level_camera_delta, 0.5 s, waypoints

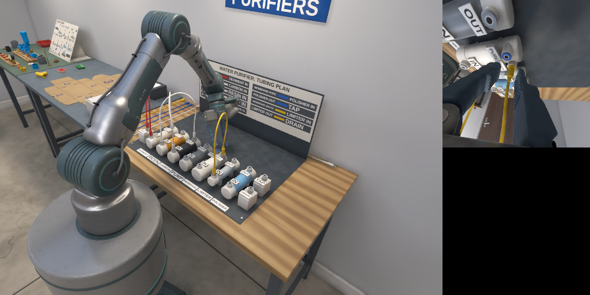R 35 623 919, 21 85 -48, 94 -3 34, 30. Base. Camera 727, 2 57 82, 100 -4 0

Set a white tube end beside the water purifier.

R492402534508496493500 B500500500
